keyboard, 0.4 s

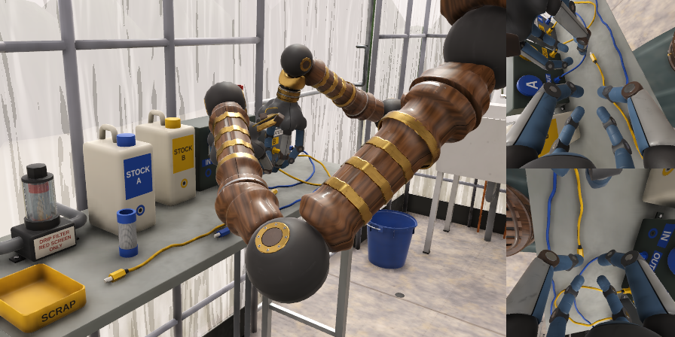R 58 365 1285, -19 98 11, -24 -16 96, 45, tips 0 -32 179, 32 0 179, 0 32 179, -32 0 179. L -19 349 1143, 11 70 70, 94 15 -30, 43, tips 0 31 179, 31 0 179, 0 -31 179, -31 0 178. Base. Camera 462, 1 29 96, 100 -2 0

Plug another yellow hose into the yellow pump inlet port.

R> d9 f12 k5 q3 l9 L> d2 f1 s2 i7 e10 j10 x1
